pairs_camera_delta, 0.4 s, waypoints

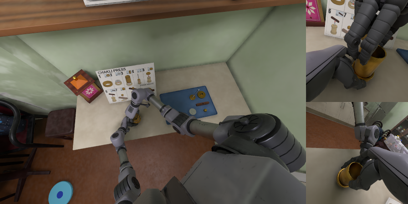R -138 112 840, 1 36 93, -59 76 -29, 53, tips 15 12 124, 24 81 125, 5 80 125, -11 40 61, -27 38 56. L -152 147 910, 65 -3 76, 49 78 -39, 42, tips 15 -8 125, 24 -85 126, 5 -45 63, -12 -43 55, -28 -40 51. Base. Camera 913, 0 -36 -93

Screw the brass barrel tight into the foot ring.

R: position x=+0 y=+1 z=-1 rotation rx=+0.3 ry=+17.9 rz=+47.4 grip=-14 thumb thumb_x=+1 thumb_y=+4 thumb_z=+0 index index_x=+0 index_y=-3 index_z=+0 middle middle_x=+0 middle_y=-3 middle_z=+0 ring ring_x=+0 ring_y=+1 ring_z=-2 little little_x=+0 little_y=+1 little_z=-2 | L: position x=+0 y=+0 z=+0 rotation rx=+0.0 ry=-0.1 rz=-0.1 grip=-15 thumb thumb_x=+5 thumb_y=-37 thumb_z=-7 index index_x=-3 index_y=+36 index_z=-8 middle middle_x=+0 middle_y=+1 middle_z=+0 ring ring_x=+0 ring_y=+0 ring_z=+0 little little_x=+0 little_y=+0 little_z=+0 | base forward=+0 left=+0 turn_left=+0.0
